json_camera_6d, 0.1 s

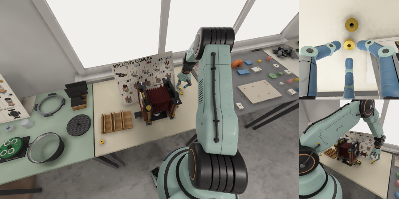R 244 -105 957, 0 56 83, -95 -25 17, 38, tips 0 -27 147, 23 13 147, -23 14 147. Base. Camera 771, 0 -56 -83
{"arm": {"position": [0.244, -0.105, 0.957], "rotation": [-0.304, 0.788, -0.536, -0.953, -0.250, 0.174], "gripper": 0.038, "thumb": [0.000, -0.027, 0.147], "index": [0.023, 0.013, 0.147], "middle": [-0.023, 0.014, 0.147]}, "base": [0.000, 0.000, 0.000]}

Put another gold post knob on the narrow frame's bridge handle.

{"arm": {"position": [0.243, -0.101, 0.960], "rotation": [-0.304, 0.788, -0.535, -0.953, -0.250, 0.173], "gripper": 0.038, "thumb": [0.000, -0.027, 0.147], "index": [0.023, 0.013, 0.147], "middle": [-0.023, 0.014, 0.147]}, "base": [0.000, 0.000, 0.000]}
